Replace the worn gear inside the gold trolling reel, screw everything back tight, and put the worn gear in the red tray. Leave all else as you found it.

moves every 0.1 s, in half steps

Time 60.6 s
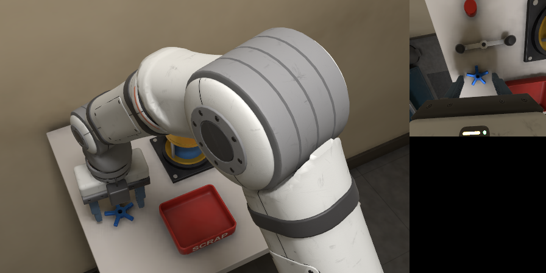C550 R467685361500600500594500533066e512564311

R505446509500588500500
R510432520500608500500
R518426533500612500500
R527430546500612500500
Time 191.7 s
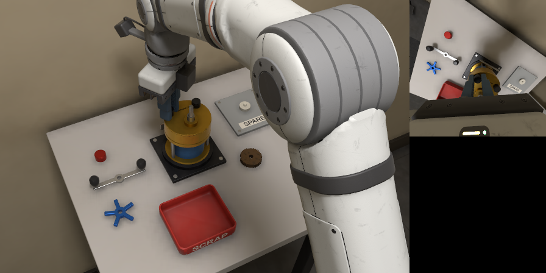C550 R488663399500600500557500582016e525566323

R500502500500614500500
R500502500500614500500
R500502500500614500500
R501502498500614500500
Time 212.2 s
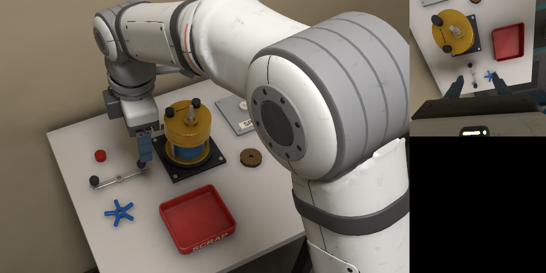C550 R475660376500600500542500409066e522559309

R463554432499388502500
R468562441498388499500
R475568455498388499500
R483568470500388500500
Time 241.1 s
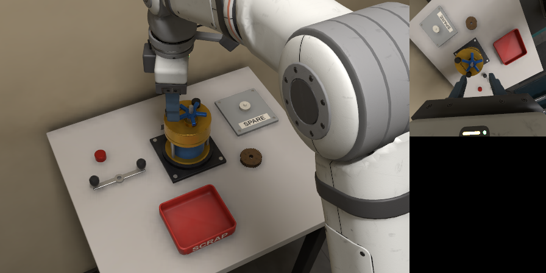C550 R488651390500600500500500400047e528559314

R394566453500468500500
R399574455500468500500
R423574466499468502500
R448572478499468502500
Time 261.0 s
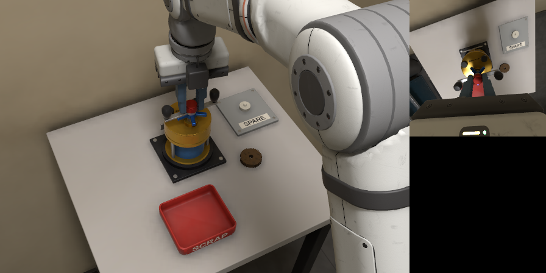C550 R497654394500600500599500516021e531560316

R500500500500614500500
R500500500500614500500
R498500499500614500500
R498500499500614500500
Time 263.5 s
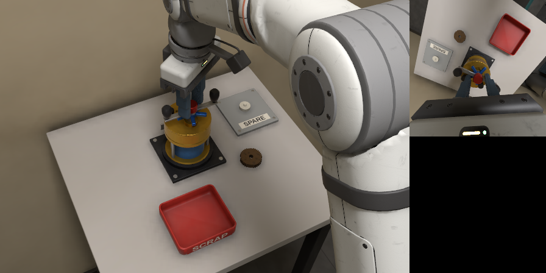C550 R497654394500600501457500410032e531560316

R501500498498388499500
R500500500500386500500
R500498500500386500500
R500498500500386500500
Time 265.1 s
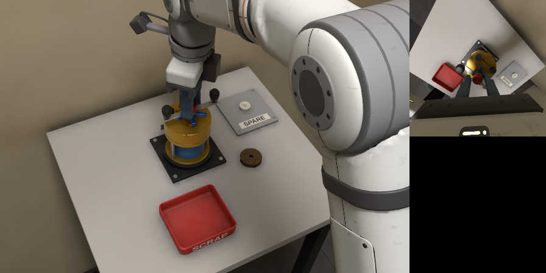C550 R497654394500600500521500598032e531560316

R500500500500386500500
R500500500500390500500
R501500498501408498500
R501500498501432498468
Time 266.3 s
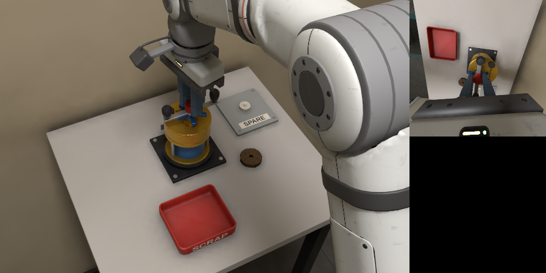C550 R497654394500600500438500578021e531560316

R500500500500614500500
R500500500502618501500
R500500500502620501500
R500500500502620501500
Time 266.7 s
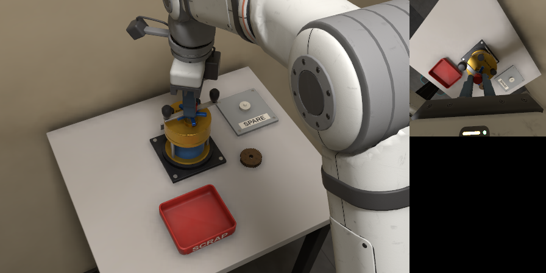C550 R497654394500600500517500599021e531560316

R500500500502618501500
R500500500502618501500
R500500500500620500500
R500500500500620500500
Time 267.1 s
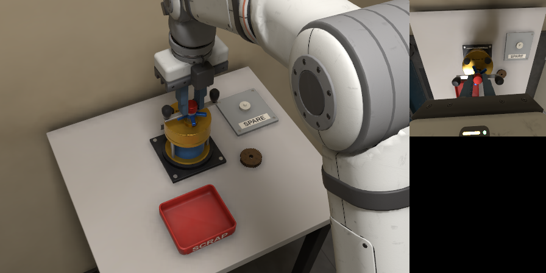C550 R497654394500600500592500539021e531560316

R500500500500620500500
R500500500500618500500
R500500500500618500500
R500500500500620500500
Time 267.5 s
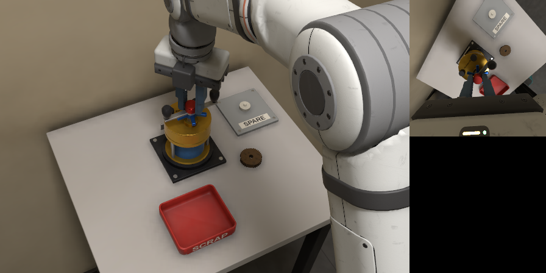C550 R497654394500600500589500454021e531560316

R500500500500620500500
R500500500500618500500
R500500500500618500500
R499500502500620500500
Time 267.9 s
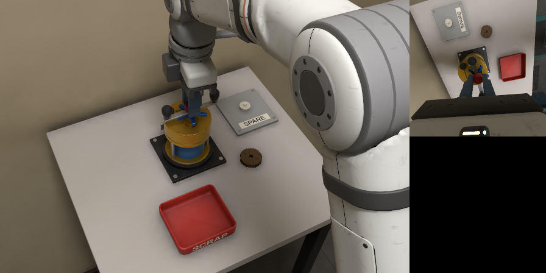C550 R497654394500600500521500402021e531560316

R499500502500620500500
R499500502500618500500
R499500502500618500500
R499500502500612500500
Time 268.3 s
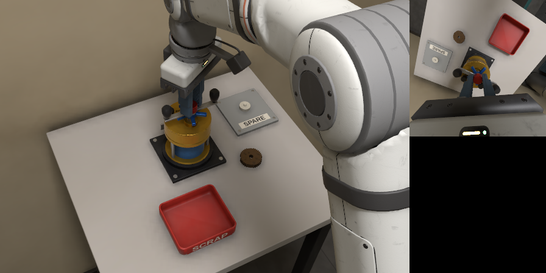C550 R497654394500600500446500416021e531560316

R499500502500570500500
R499500502500526500500
hold
hold
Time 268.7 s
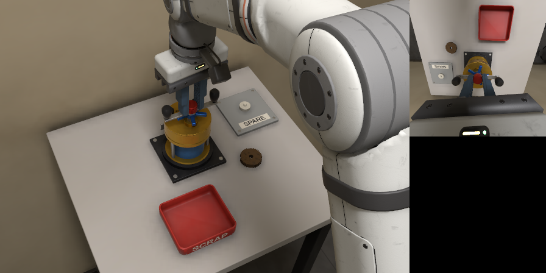C550 R497654394500600500416500446021e531560316

R499500502500498500511
hold
hold
hold
hold
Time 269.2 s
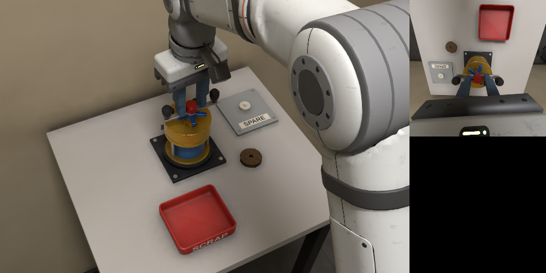C550 R497654394500600500416500445032e531560316

R501500498
R501500498500492500500
R500500500500454500500
R500500500500412500500
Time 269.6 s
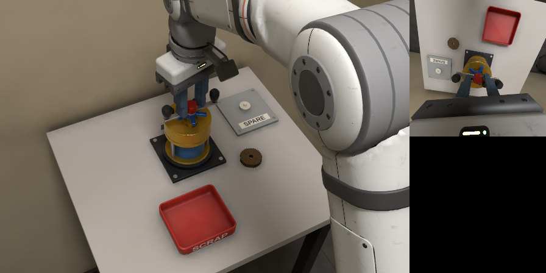C550 R497654394500600500425500434032e531560316

R500500500500390500500
R500498500500386500500
R500498500500386500500
R500500500500388500500
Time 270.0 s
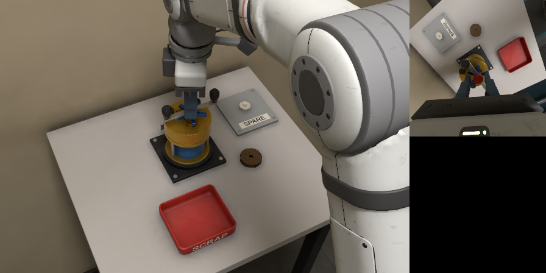C550 R497654394500600500508500400032e531560316

R501500498500388500500
R501500498500386500500
R500500500500386500500
R500500500500386500500
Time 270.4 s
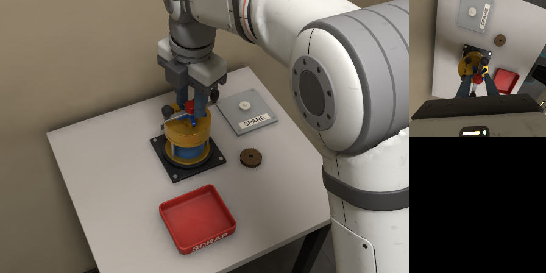C550 R497655394500600500580501440032e531560316

R500500500500386500500
R500498500500386500500
R500500500501388498500
R500500500501388498500
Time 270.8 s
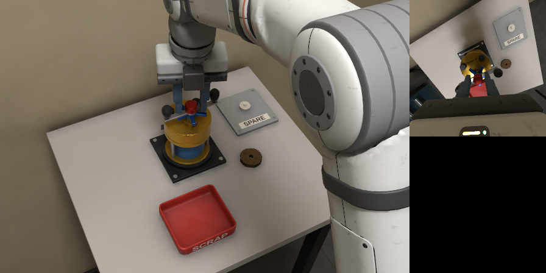C550 R497655394500600500598500520032e531560316

R500500500498386499500
R500498500498386499500
R500500500500386500500
R501498498500386500500
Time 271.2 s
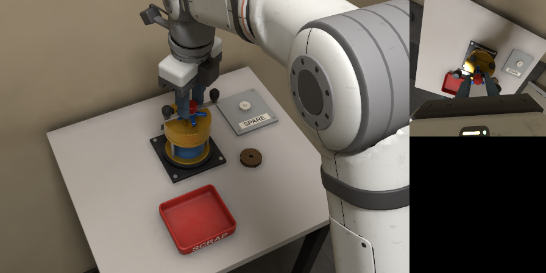C550 R497654394500600500550500587032e531560316

R500500500500386500500
R500500500500388500500
R500500500500388500500
R500498500500390500500
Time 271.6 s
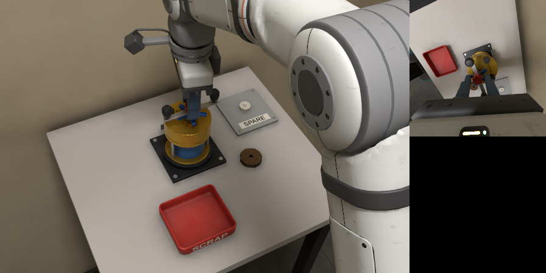C550 R497654394500600500469500595032e531560316

R500500500500408500500
R500500500500432500468
R500500500500462500500
hold
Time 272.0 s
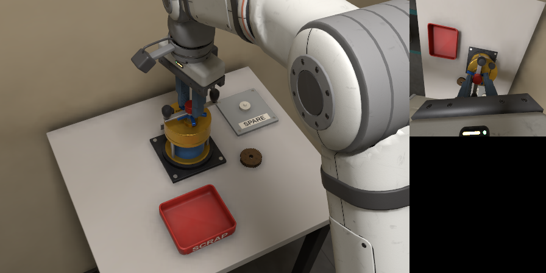C550 R497655394500600500433500574023e531560316

hold
hold
hold
R499500502500508500500
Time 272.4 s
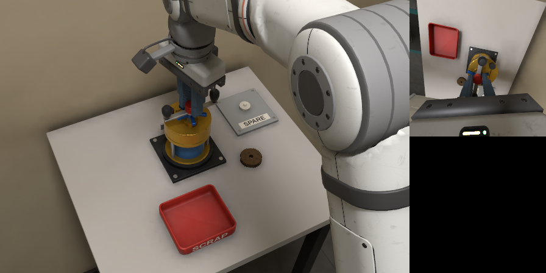C550 R497655394500600500433500574020e531560316

R499500502500548500500
R499500502500592500500
R500500500500614500500
R500500500500618500500
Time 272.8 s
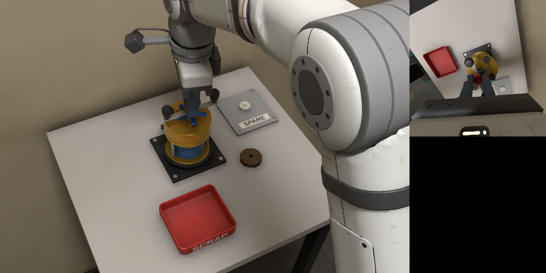C550 R497655394500600500482500598020e531560316

R500500500500618500500
R500500500500618500500
R500500500500618500500
R500500500501616498500
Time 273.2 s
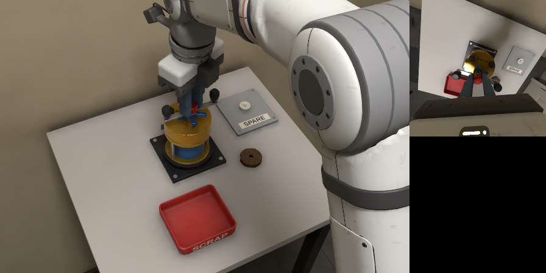C550 R497655394500600500572501570020e531560316

R500500500501616498500
R500500500500616500500
R500500500500616500500
R500500500501616498500
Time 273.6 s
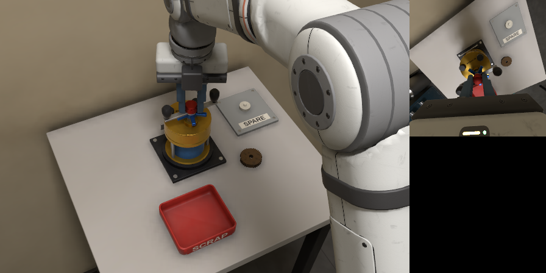C550 R497655394500600499600500502020e531560316

R500500500501616498500
R500500500500616500500
R500500500500618500500
R500500500500618500500
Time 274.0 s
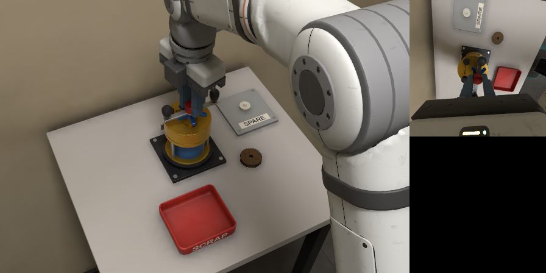C550 R497655394500600500557500418020e531560316

R500500500500616500500
R500500500500616500500
R499500502500616500500
R499500502500614500500
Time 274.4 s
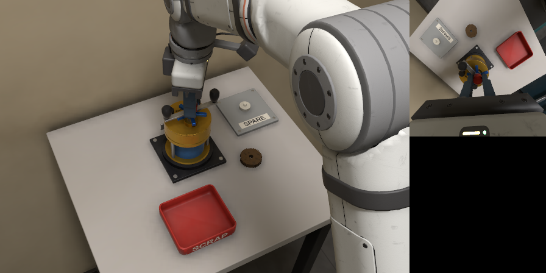C550 R497655394500600500486500401020e531560316

R499500502500604500500
R499500502500592500500
R499500502500576500500
R499500502500560500500
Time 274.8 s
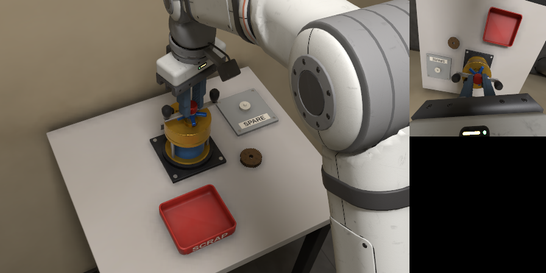C550 R497655394500600500424500435020e531560316

R499500502500536500500
hold
hold
R499500502500502500510
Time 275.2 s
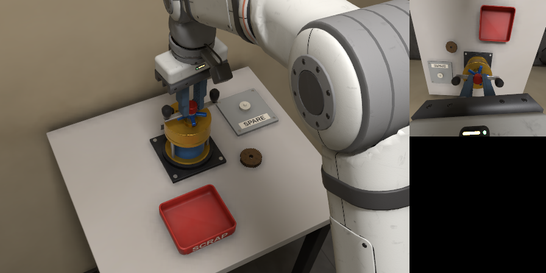C550 R497655394500600500418500443020e531560316

R499500502500502500508
hold
hold
R501498498502500501504
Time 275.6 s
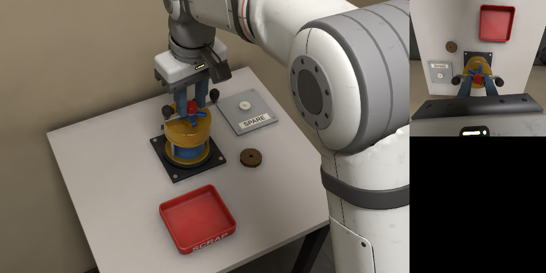C550 R497655394500600500417500444028e531560316

hold
R501494498
R500464500
R502434501498492499523
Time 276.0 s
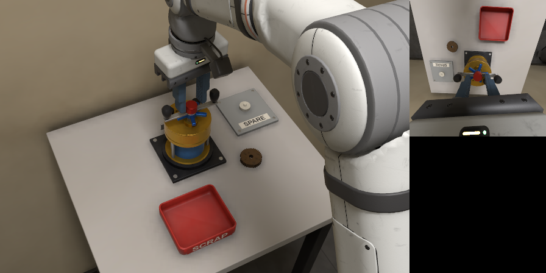C550 R497650394500600500418500443037e531559315

R509436500500452500500
R518460500500410500500
R534474498500390500500
R549480499500386500500
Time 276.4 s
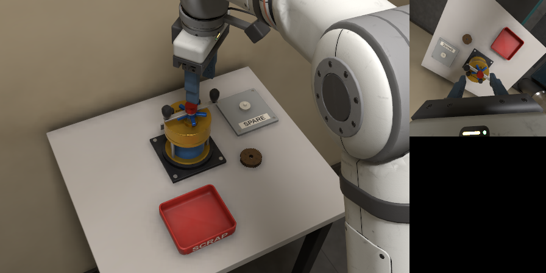C550 R503641394499600500469500405055e534557312

R562488500500386500500
R566498500499384497500
R569506499499384497500
R567514498500384500500
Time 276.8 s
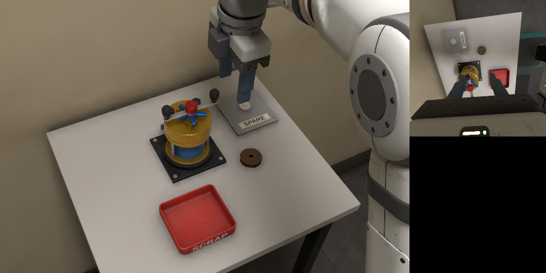C550 R517641394500600500552500414055e540555309

R561526497500386500500
R549536499500386500500
R533546500500384500500
R520554500500384500500
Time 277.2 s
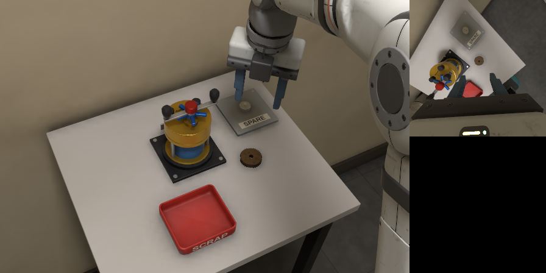C550 R526650393499600500598501483055e543554310

R509562500501384498500
R503566499501386498500
R500568500500386500500
R498570499500390500500
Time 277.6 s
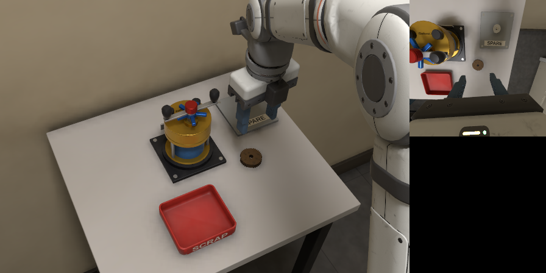C550 R527664393499600500578500562055e542557315

R500568500500420500500
R500564500501454498500
R500554500501480498500
R500546500
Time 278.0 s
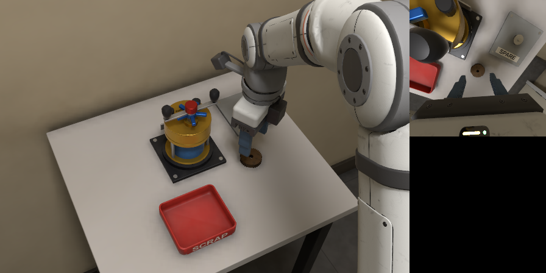C550 R527677393500600500555500583055e541561321

R500534500
R500524500
hold
hold
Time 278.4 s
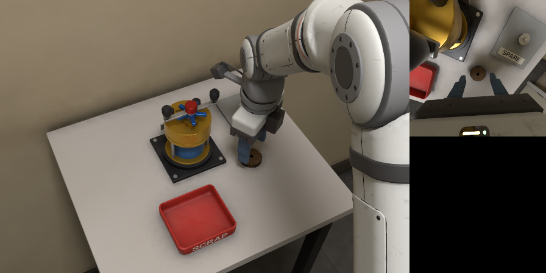C550 R527681393500600500555500583055e540563324

R500500500
hold
R500504500
R500520500
R500538500499500502500
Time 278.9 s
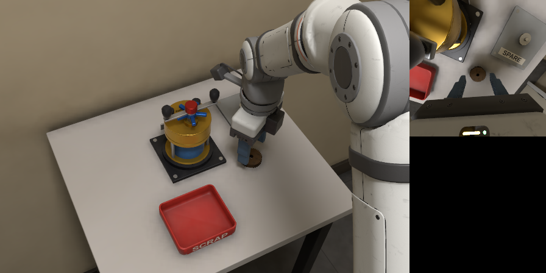C550 R527683393500600500555500583055e540564325

R500536500
R503524499
R501510498
hold
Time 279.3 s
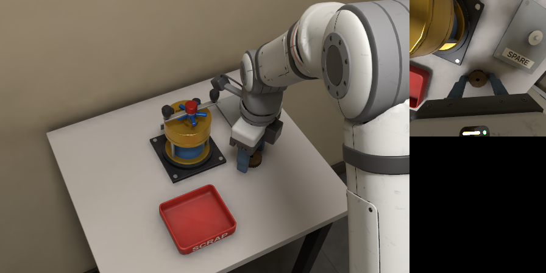C550 R527689393500600500555500583055e540566328

hold
R500498500500500500460
R500498500500500500460
R500500500500500500460
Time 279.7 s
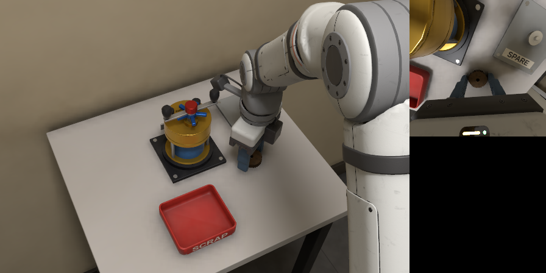C550 R527689393500600500555500583044e540566328

R500500500500500500460
R500500500500500500490
R500500500500500500490
R500500500500500500490
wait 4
R500486500
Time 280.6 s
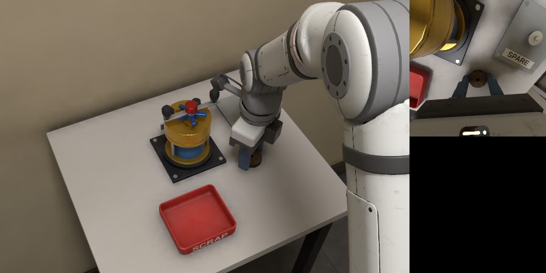C550 R527689393500600500555500583042e540566328

R498472495
R481458474
R461452446
R439454418
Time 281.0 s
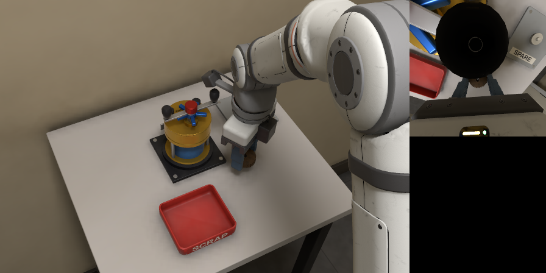C550 R521680386500600500555500583042e539561321

R424466398
R417482389500500500500
R421494390
R439510414
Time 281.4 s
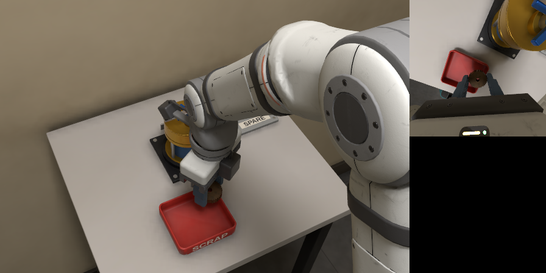C550 R504677363500600501555499583042e534554305

R458520443
R480518473
hold
hold
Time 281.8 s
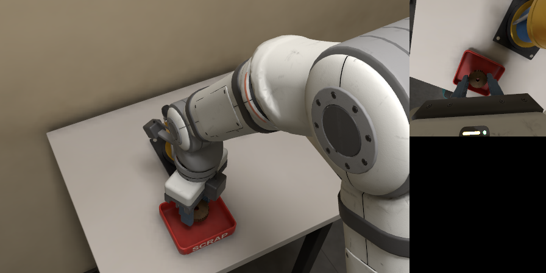C550 R501680358500600500555500583042e531553303

hold
R498524499
R498548499
R499544502
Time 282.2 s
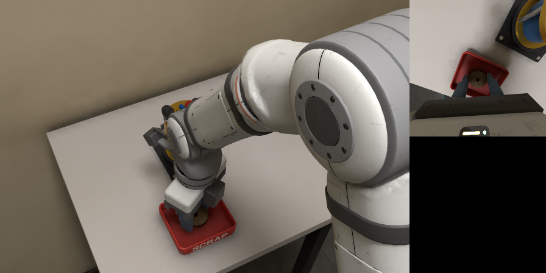C550 R500687358500600500555500583042e529555306

R500524500
hold
R500502500
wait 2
R500502500500500500510
R500500500
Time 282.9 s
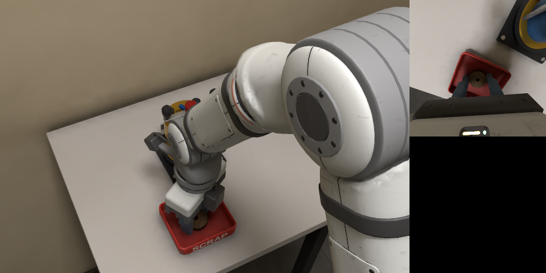C550 R500688358500600500555500583042e528556308

hold
hold
hold
hold
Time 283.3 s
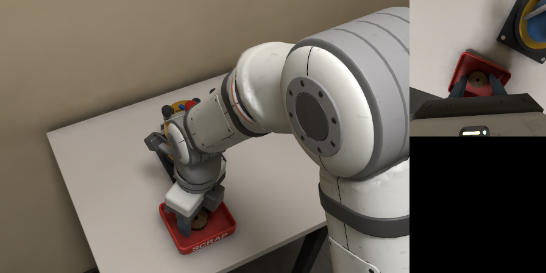C550 R500688358500600500555500583052e528556308

R500500500500500500504
hold
R500486500
R500462500
